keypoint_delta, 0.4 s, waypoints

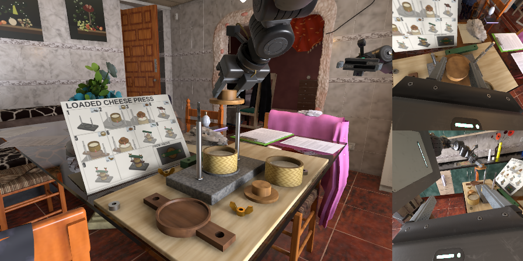R 603 -34 884, -65 10 -75, -76 -10 64, 110. L 81 40 622, -30 59 75, 93 1 36, 51. Base. Camera 337, 0 23 97, 100 1 0

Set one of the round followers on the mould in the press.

R500500500 L518529499495499497513500506 B500500500
